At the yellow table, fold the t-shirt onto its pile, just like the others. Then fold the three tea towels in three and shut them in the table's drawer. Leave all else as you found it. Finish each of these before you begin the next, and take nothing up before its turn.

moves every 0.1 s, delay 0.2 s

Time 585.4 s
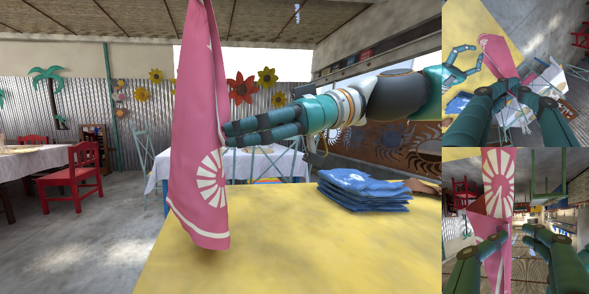C510 R505505312403525506494500400023t500479645i512519647m488519647e619488261 L491444319485587546428458555000t500501645i512498647m488496647e434417266 E500510

R507498499
R509498499
R511498500
R511497501
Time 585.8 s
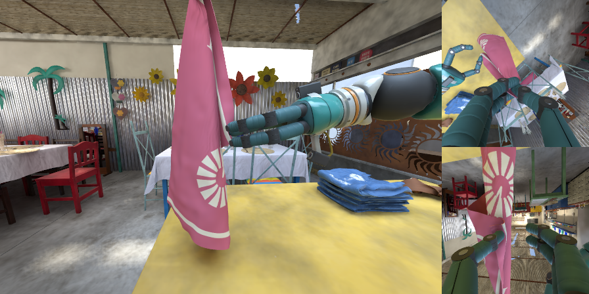C510 R507505312403525506494500400036t500473646i512526647m488526647e620488259 L491444319485587546428458555000t500501645i512498647m488496647e434417266 E500510

R511497502
R511498503
R510498504
R508498505
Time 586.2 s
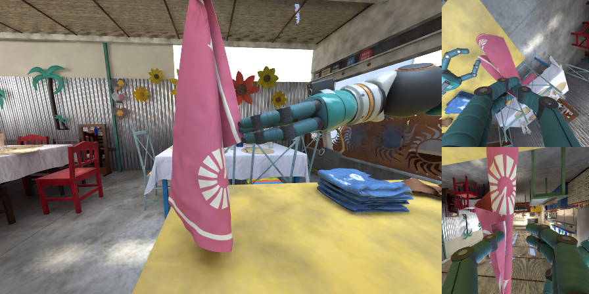C510 R512504312403525506494500400036t500473646i512526647m488526647e622487256 L491444319485587546428458555000t500501645i512498647m488496647e434417266 E500510

R505499506
R503499505
R502499504
hold
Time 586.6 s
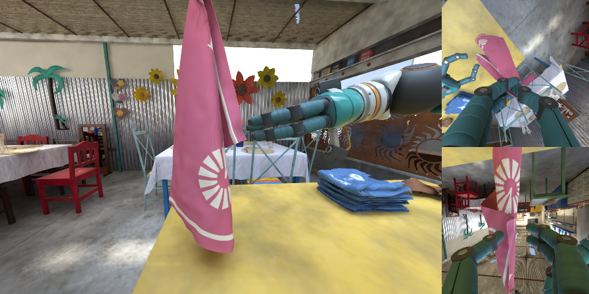C510 R515503314403524506494500400036t500473646i512526647m488526647e622487256 L491444319485587546427458555000t500501645i512498647m488496647e434417266 E500510

hold
hold
hold
hold
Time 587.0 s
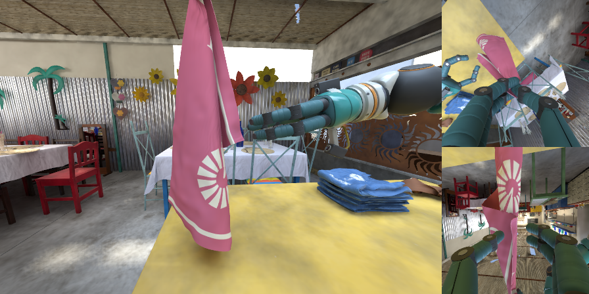C510 R515503315403524506494500400036t500473646i512526647m488526647e622487256 L491444319485587546427458555000t500501645i512498647m488496647e434417266 E500510

hold
hold
hold
hold
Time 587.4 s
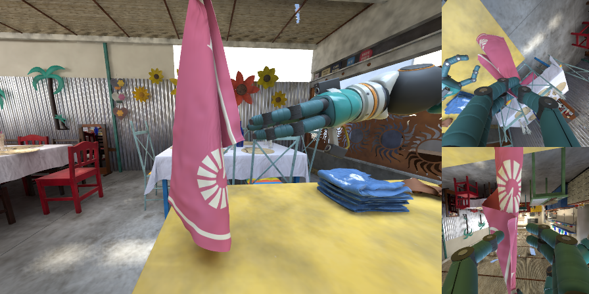C510 R515503315403524506494500400036t500473646i512526647m488526647e622487256 L491444319485587546428458555000t500501645i512498647m488496647e434417266 E500510

hold
hold
hold
hold
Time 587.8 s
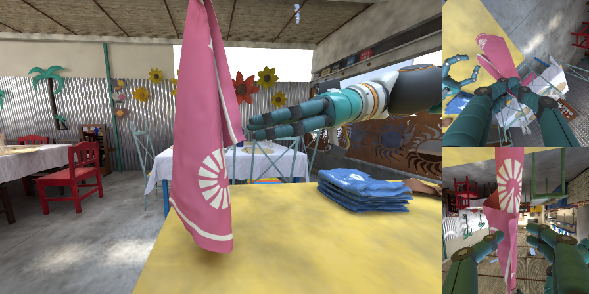C510 R515503315403524506494500400036t500473646i512526647m488526647e622487256 L491444319485587546428458555000t500501645i512498647m488496647e434417266 E500510

R500500502500498500500
R501500504500496500500
R500500505500493500500
R500500507500491500500
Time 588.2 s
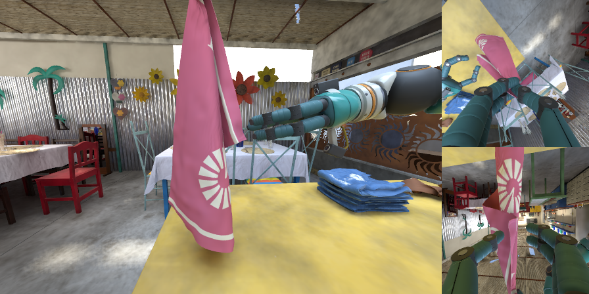C510 R516503316403524502498500400036t500473646i512526647m488526647e621488258 L491444319485587546428458555000t500501645i512498647m488496647e434417266 E500510

R499500510501488500500
R499500511501486500500
R498500509500484500500
R498500506500485500500
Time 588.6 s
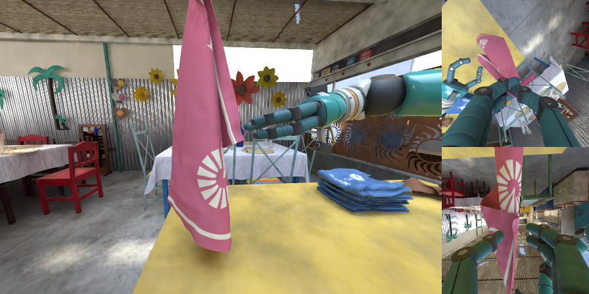C510 R515503320404524484517500401036t500473646i512526647m488526647e613490265 L491444319485587546428458555000t500501645i512498647m488496647e434417266 E500510

R496501503500489500500
R494502500500493500500
R492502498
R491502497
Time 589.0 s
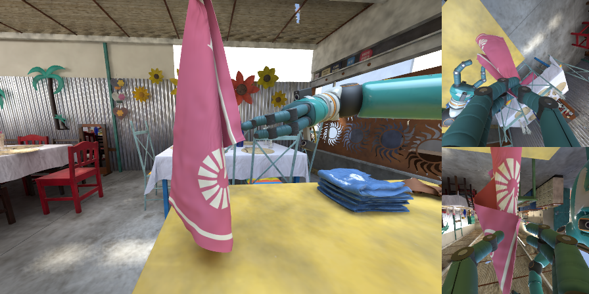C510 R514503321408524470531500405036t500473646i512526647m488526647e604491273 L491444319485587546428458555000t500501645i512498647m488496647e434417266 E500510

R490503496
R490503496
R492502497
R494502497
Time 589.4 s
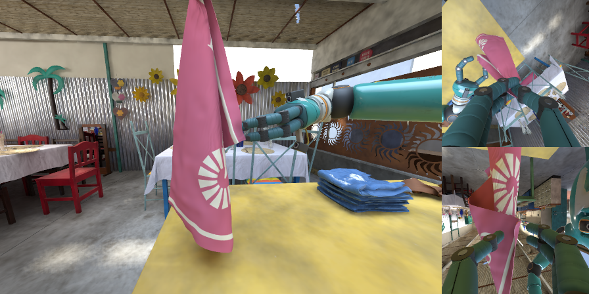C510 R509504319408524470531500405036t500473646i512526647m488526647e603492273 L491444319485587546428458555000t500501645i512498647m488496647e434417266 E500510

R495502498
R497501499
hold
R499500500
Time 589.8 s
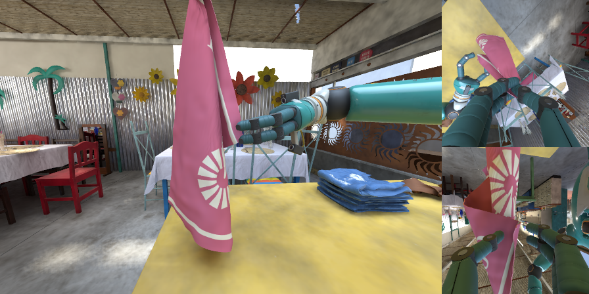C510 R508505318408524470531500405036t500473646i512526647m488526647e603492274 L491444319485587546428458555000t500501645i512498647m488496647e434417266 E500510

hold
R500500500
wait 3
R501499500
hold
hold
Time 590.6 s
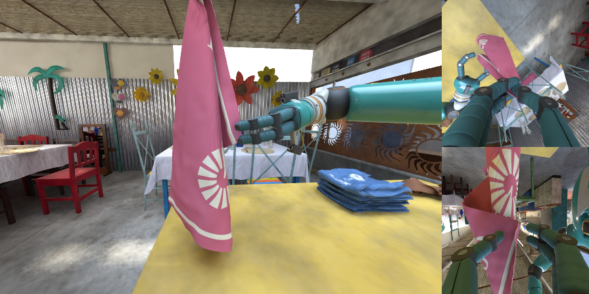C510 R508505318408524470531500405036t500473646i512526647m488526647e603492274 L491444319485587546427458555000t500501645i512498647m488496647e434417266 E500510

hold
Rt500505500i500495500m500494500
hold
R500500499t500505500i500495500m500494500
Rt500505500i500495500m500494500
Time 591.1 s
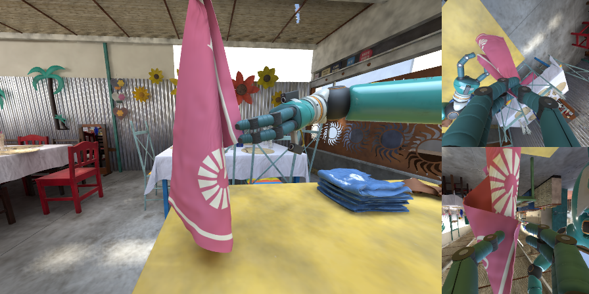C510 R508504318408524470531500405027t500477645i512522647m488521647e603492274 L491444319485587546427458555000t500501645i512498647m488496647e434417266 E500510

Rt500505500i500495500m500494500
Rt500505500i500495500m500494500
Rt500505500i500495500m500494500
Rt500505500i500495500m500494500
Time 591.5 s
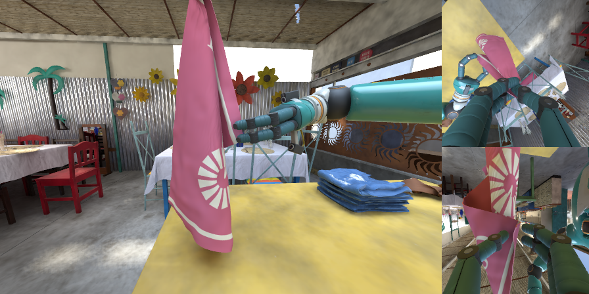C510 R508504318408524470531500405015t500483645i512516647m488515647e603492273 L491444319485587546428458555000t500501645i512498647m488496647e434417266 E500510

Rt500505500i500495500m500494500
Rt500505500i500495500m500494500
Rt500505500i500495500m500494500
Rt500505500i500495500m500494500
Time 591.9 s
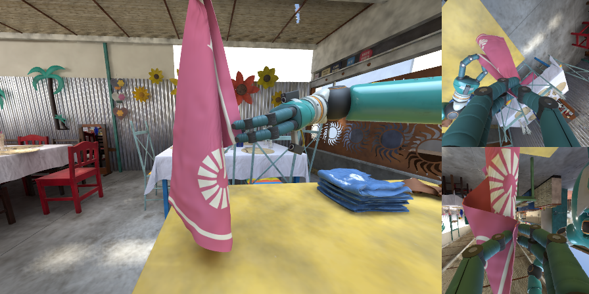C510 R508504318408524470531500405003t500489645i512511647m488508647e603492273 L491444319485587546428458555000t500501645i512498647m488496647e434417266 E500510

Rt500505500i500494500m500494499
Rt500505500i500494500m500495499
Rt500506499i500494499
Rt500506497i500495497m500494497
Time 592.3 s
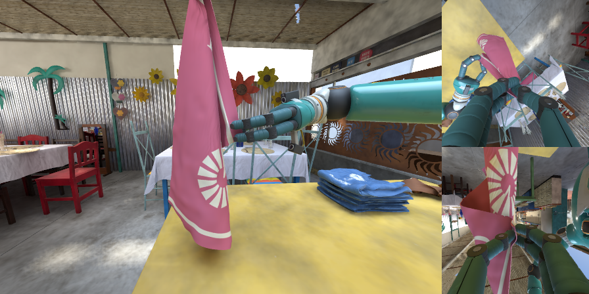C510 R508504318408524470531500405000t500492646i512507648m488505648e603492273 L491444319485587546428458555000t500501645i512498647m488496647e434417266 E500510

Rt500516492i500487494m500485493
Rt500524486i500480490m500478489
Rt500527483i500478488m500476487
Rt500526484m500478488
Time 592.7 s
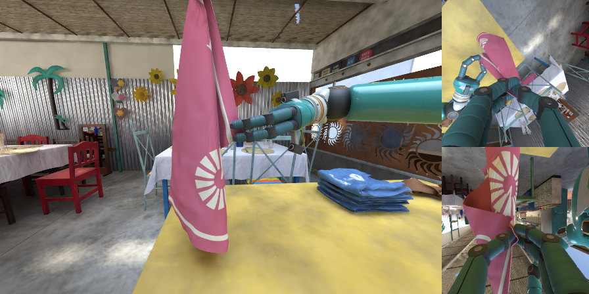C510 R508504318408524470531500405000t500493646i512505647m488502647e603492273 L491444319485587546428458555000t500501645i512498647m488496647e434417266 E500510

Ri500479489
R500500499
hold
R500500499
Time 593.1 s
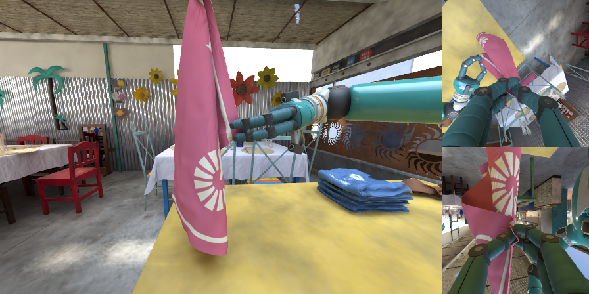C510 R508504318408524470531500405000t500494646i512505647m488502647e603492273 L491444319485587546428458555000t500501645i512498647m488496647e434417266 E500510

hold
R500500499
R500500498
hold
hold
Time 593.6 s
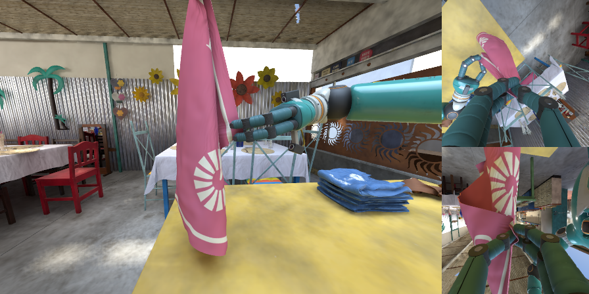C510 R508504317408524470531500405000t500494646i512505647m488502647e603492273 L491444319485587546428458555000t500501645i512498647m488496647e434417266 E500510

hold
R499500500
hold
hold
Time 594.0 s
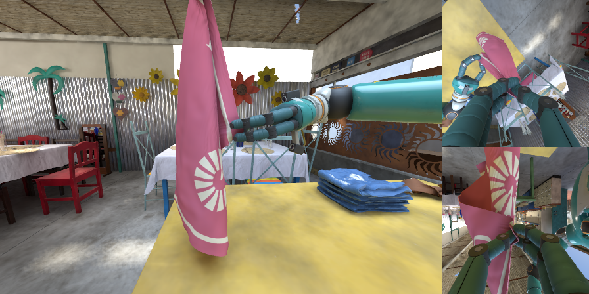C510 R507504317408524470531500405000t500494646i512505647m488502647e603492273 L491444319485587546428458555000t500501645i512498647m488496647e434417266 E500510

hold
hold
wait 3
R503499500501500498500 L499500500500501501500
R506497501502501496500 L497501501500502501500
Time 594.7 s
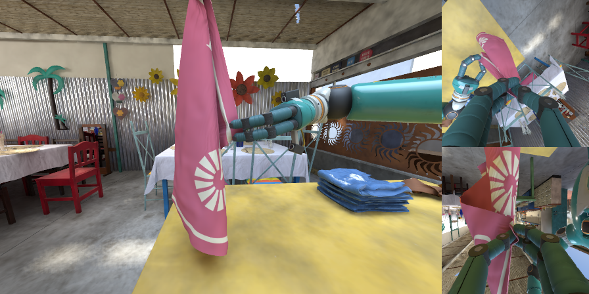C510 R507504317408524470531500405000t500494646i512505647m488501647e603492273 L491444319485587546428458555000t500501645i512498647m488496647e434417266 E500510

R510495502503503495500 L496502501500503501500
R512494503504504493500 L494503501500505501500
R514491503506505490500e514475493 L493503501500507501500
R516488503507506489500e514471492 L492504502500508501500
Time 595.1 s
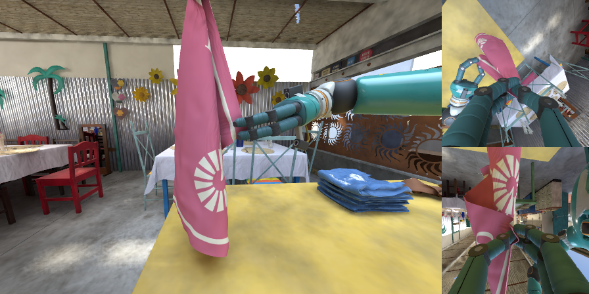C510 R511503318409531473529502404000t500494645i512505647m488501647e607487272 L489444319485587547430457558000t500501645i512498647m488496647e431417266 E500510

R517487504507506488500 L490504502500508502500
R516487504507506488500 L490504502500508502500
R515487504508506488500 L491504503500508502500
R515485504508506488500 L491505502500508502500
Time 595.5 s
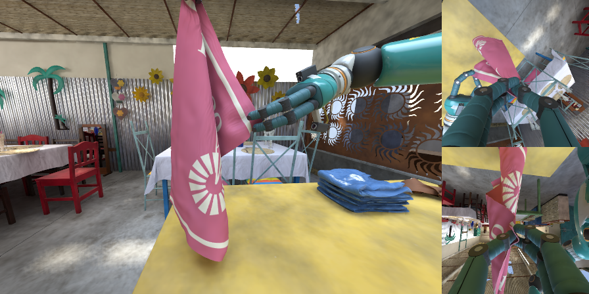C510 R518499320414548485521507403000t500494645i512505647m488501647e612476268 L486446320489587549439456565000t500501645i512498647m488496647e425419266 E500510

R514483504507506488500 L491504502500508502500
R512482504507506488500 L491503502500508502500
R511480504507506487500 L490504502500508502500
R510480504507506487500 L490504502500509502500
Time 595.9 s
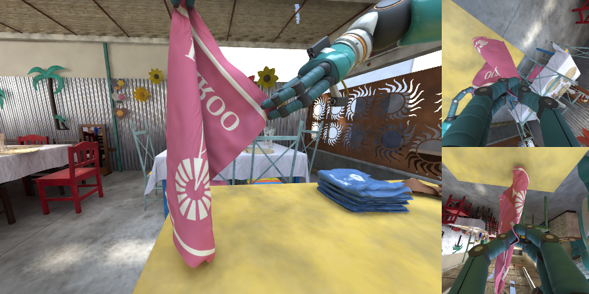C510 R525491322424565501513517402000t500494645i512505647m488501647e615465264 L481448321492586550449454573000t500501645i512499647m488496647e420421266 E500510

R508480504508506488500 L491504502500509502500
R506479504508506488500 L491504502500508502500
R505477503507506488500 L491504502500508502500
R504476503507506488500 L490504502500508502500
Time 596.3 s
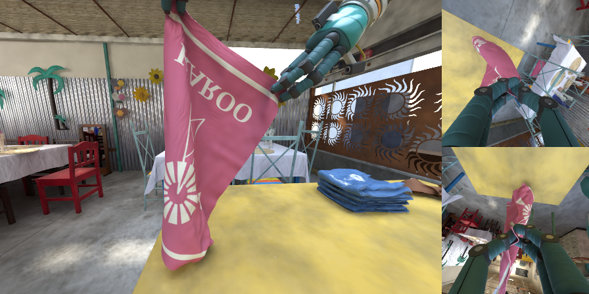C510 R529484324437576514509525403000t500494645i512505647m488501647e615454262 L478450322496586551459452578000t500501645i512499647m488496647e414423266 E500510

R503477504507506488500 L490505502500508502500
R501476504507506488500 L491504502500508501500
R499475503508506487500 L491504502500509501500
R498475503508506487500 L491504502500509502500
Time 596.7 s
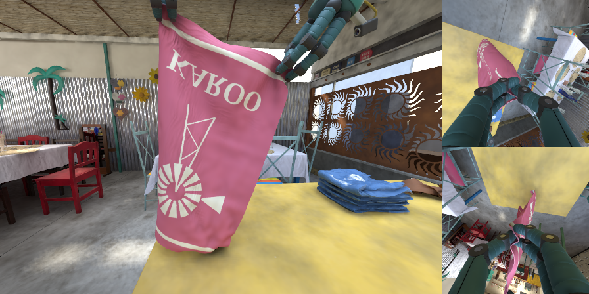C510 R531473327455585529505535406000t500494645i512505647m488501647e611445262 L473452323500586551472451582000t500501645i512499647m488496647e409426265 E500510

R497475503507506488500 L491504502500508502500e490502496
R498475504507506489500 L491504502500508502500
R499478503506506490500 L492503502500507502500
R498480502506505491500e485482499 L493502502500506501500
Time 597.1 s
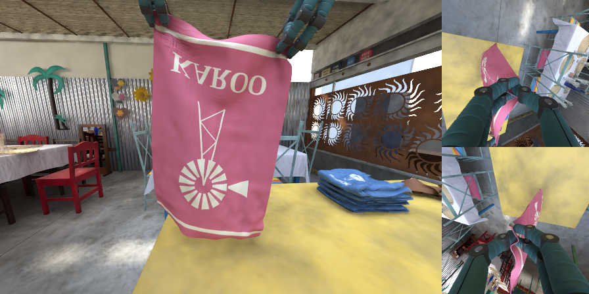C510 R531463328472587540504543410000t500494645i512505647m488501647e603436264 L470453324503586551482450585000t500501645i512499647m488496647e404428264 E500510

R499487502504503493500e488486499 L495502501500504501500
R499491502503502496500 L497502501500503501500
R500497501501501498500
R500498500
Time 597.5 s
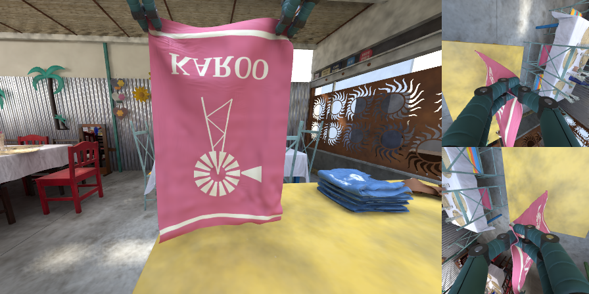C510 R531455329485586548504549413000t500494645i512505647m488501647e598431264 L467454324506586551490450586000t500501645i512499647m488496647e401429263 E500510

hold
hold
hold
hold
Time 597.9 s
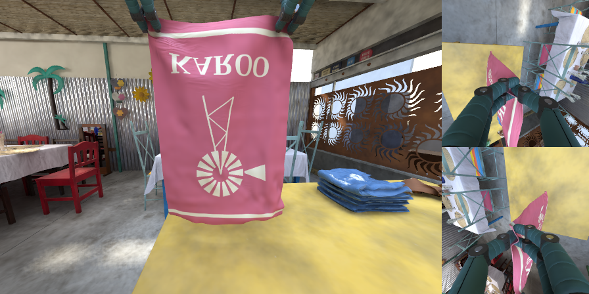C510 R531454329486586549504550413000t500494645i512505647m488501647e598430264 L467455325506586550491450586000t500501645i512499647m488496647e401429263 E500510

L500500500
hold
hold
hold
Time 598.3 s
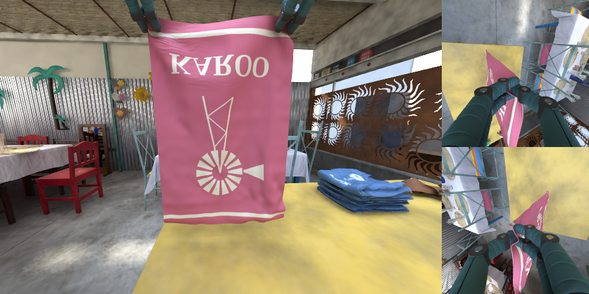C510 R531454330486586549504550413000t500494645i512505647m488501647e598430264 L467455325506586550491450586000t500501645i512499647m488496647e401429263 E500510

hold
hold
hold
hold
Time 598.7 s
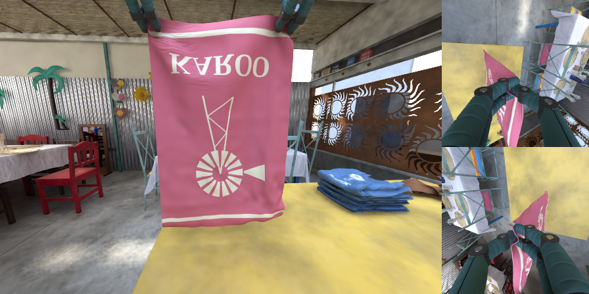C510 R531454330486586549504550413000t500494645i512505647m488501647e598430264 L467455325506586550491450586000t500501645i512499647m488496647e401429263 E500510

hold
hold
hold
hold
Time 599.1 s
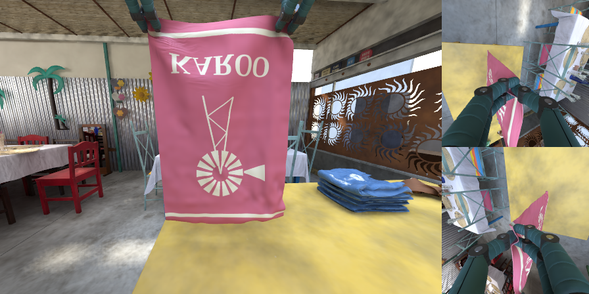C510 R531454330486586549504550413000t500494645i512505647m488501647e598430264 L467455325506586550490450586000t500501645i512499647m488496647e401429263 E500510

hold
hold
hold
hold
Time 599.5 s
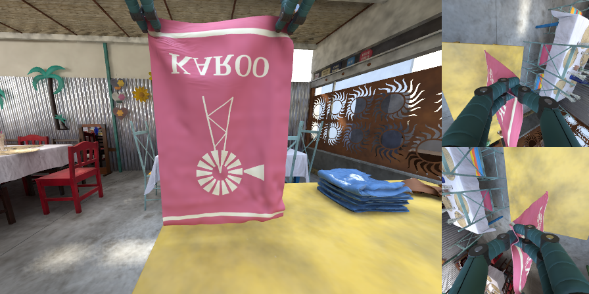C510 R531454330486586549504550413000t500494645i512505647m488501647e598430264 L467455325506586550490450586000t500501645i512499647m488496647e401429263 E500510

hold
hold
hold
hold
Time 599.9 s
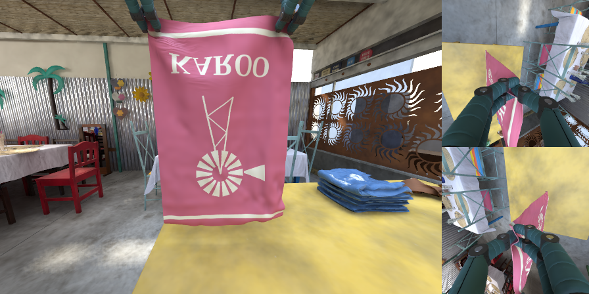C510 R531454330486586549504550413000t500494645i512505647m488501647e598430264 L467455325506586550490450586000t500501645i512499647m488496647e401429263 E500510

hold
hold
hold
hold
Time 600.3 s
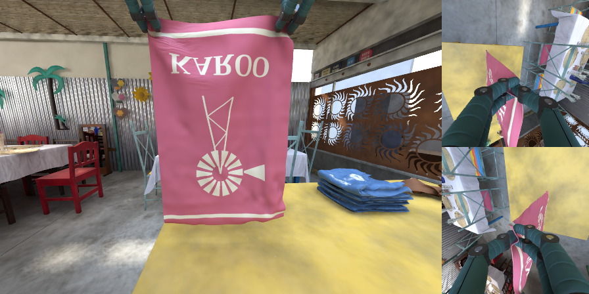C510 R531454330486586549504550413000t500494645i512505647m488501647e598430264 L467455325506586550491450586000t500501645i512499647m488496647e401429263 E500510

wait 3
E500509
E500532
E500562
E500584
E500586
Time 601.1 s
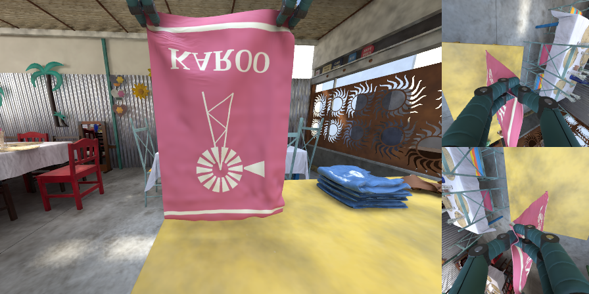C516 R531452329486586549504550413000t500494645i512505647m488501647e598428264 L467452325506586550491450586000t500501645i512499647m488496647e401427263 E500516

E500566
hold
hold
hold
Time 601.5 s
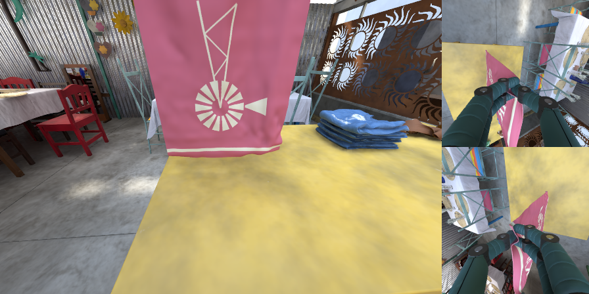C534 R531445331486586549504550413000t500494645i512505647m488501647e598421265 L467446326506586550491450586000t500501645i512499647m488496647e401420265 E500534

hold
hold
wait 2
R500500502501501500500 L500500502
R499501504501501499500 L500500505501501501500
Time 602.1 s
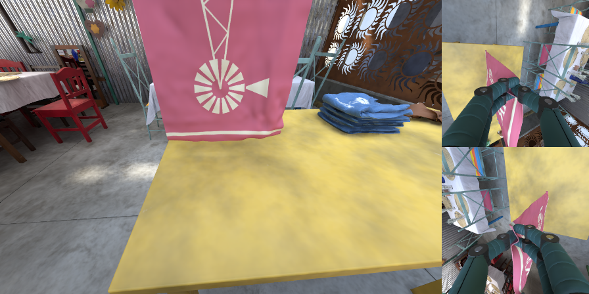C535 R531445331486586549504550413000t500494645i512505647m488501647e598421265 L467445326506586550491450586000t500501645i512499647m488496647e401420265 E500535

R499501507501501498500 L499501509
R499501509502502498500 L499502511502501502500
R498502510502502498500 L499503514502501502500
R498502512503502498500 L499503516503501503500
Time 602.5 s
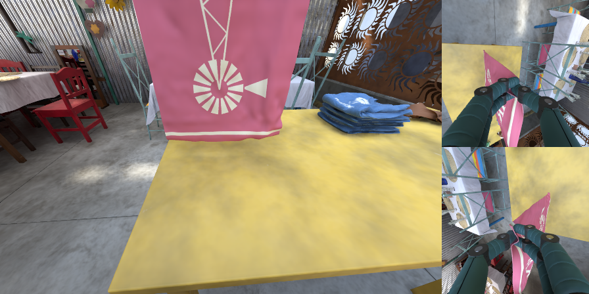C535 R530446334489585551503552414000t500494645i512505647m488501647e596421266 L467446330505585552493448585000t500501645i512499647m488496647e402420266 E500535

R498503514503503498500 L499503517503501503500
R499503514503503498500 L499502518503501503500
R498503513503503497500 L499502518503501503500
R498502513503503497500 L500503517503501503500
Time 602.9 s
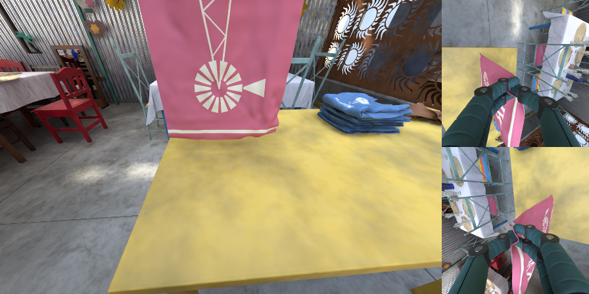C535 R530447340494583555502555417000t500494645i512505647m488501647e593421268 L466447338502583556496445583000t500501645i512499647m488495647e405421268 E500535

R499502511503502498500 L499502515502501502500
R499502509502502498500 L499502512502501502500
R500501507502502499500 L500501508
R499500505 L500501506501500501500
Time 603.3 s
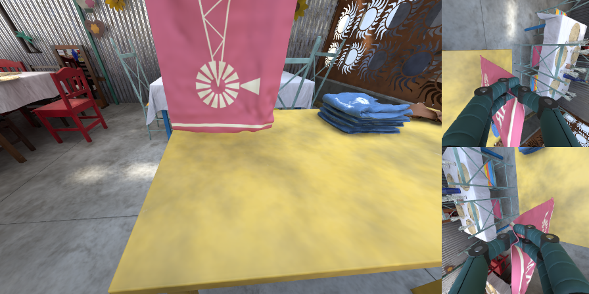C535 R529448345499581558501558419000t500494645i512505647m488501647e589421270 L466448344500581558499442581000t500501645i512499647m488495647e407423270 E500535

hold
R500501500500500499500
L500500500
hold
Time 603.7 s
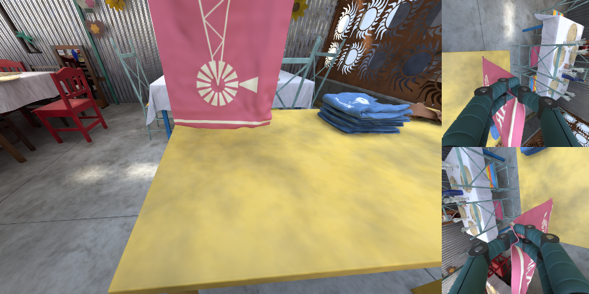C535 R529448346500581559501559419000t500494645i512505647m488501647e589421271 L466448345499581559499441581000t500501645i512499647m488495647e408423271 E500535

hold
hold
hold
hold
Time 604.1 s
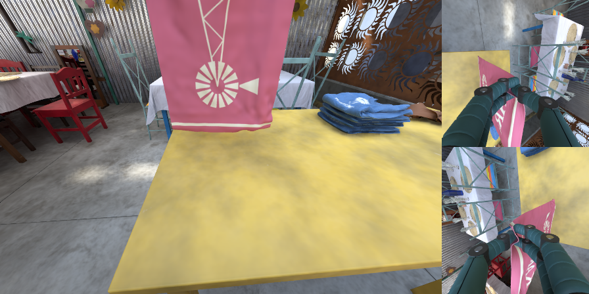C535 R529448346500581559501559419000t500494645i512505647m488501647e588421271 L466448345499581559499441581000t500501645i512499647m488495647e408423271 E500535

hold
hold
hold
hold
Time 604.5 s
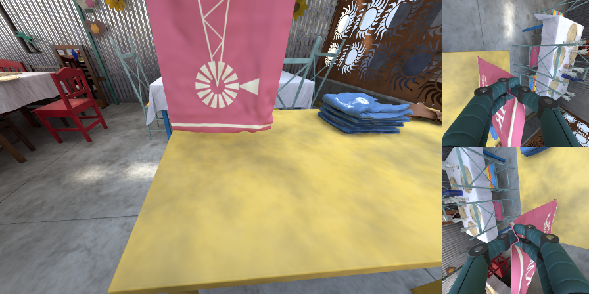C535 R529448346500581559501559419000t500494645i512505647m488501647e588421271 L466448345499581559499441581000t500501645i512499647m488495647e408423271 E500535

hold
hold
hold
R500503500 L500503499
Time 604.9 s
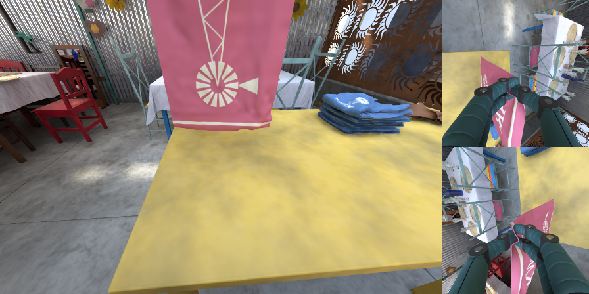C535 R529448346500581559501559419000t500494645i512505647m488501647e588421271 L466448345499581559499441581000t500501645i512499647m488495647e408423271 E500535

R500507499 L500507498
R500511497 L500511498
R500514496499500500500 L500514496499500500500e495502498
R500517493 L499518493
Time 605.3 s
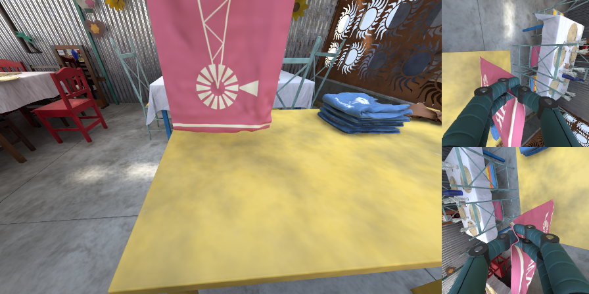C535 R529450345500581559501559419000t500494645i512505647m488501647e590422271 L466450345499581559499441581000t500501645i512499647m488495647e407424271 E500535

R500519490498500500500 L500519490498500500500
R500520487497500500500 L500520487497500500500
R500518485497500500500 L500517484497500500500
R500516482497500500500 L500516482497500500500
